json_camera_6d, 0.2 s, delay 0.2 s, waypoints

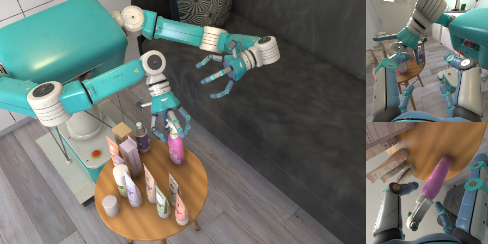R -24 38 980, 30 94 16, 92 -33 23, 50, tips 0 -31 123, 96 0 109, 0 32 123, -96 0 109. L 74 -130 1055, -89 45 -4, -44 -89 -9, 88, tips 0 51 123, 50 0 123, 0 -51 123, -50 0 123. Camera 1447, -5 -66 -75
{"right": {"position": [-0.024, 0.038, 0.980], "rotation": [-0.273, -0.078, 0.959, 0.915, -0.328, 0.234], "gripper": 0.050, "thumb": [0.000, -0.031, 0.123], "index": [0.096, 0.000, 0.109], "middle": [0.000, 0.032, 0.123], "ring": [-0.096, 0.000, 0.109]}, "left": {"position": [0.074, -0.130, 1.055], "rotation": [0.073, 0.064, -0.995, -0.441, -0.893, -0.089], "gripper": 0.088, "thumb": [0.000, 0.051, 0.123], "index": [0.050, 0.000, 0.123], "middle": [0.000, -0.051, 0.123], "ring": [-0.050, 0.000, 0.123]}}

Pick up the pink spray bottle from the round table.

{"right": {"position": [-0.024, 0.043, 0.985], "rotation": [-0.269, -0.072, 0.961, 0.915, -0.330, 0.231], "gripper": 0.051, "thumb": [0.000, -0.032, 0.123], "index": [0.096, 0.000, 0.108], "middle": [0.000, 0.032, 0.123], "ring": [-0.097, 0.000, 0.108]}, "left": {"position": [0.075, -0.130, 1.056], "rotation": [0.076, 0.063, -0.995, -0.438, -0.894, -0.090], "gripper": 0.088, "thumb": [0.000, 0.051, 0.123], "index": [0.051, 0.000, 0.123], "middle": [0.000, -0.051, 0.123], "ring": [-0.051, 0.000, 0.123]}}
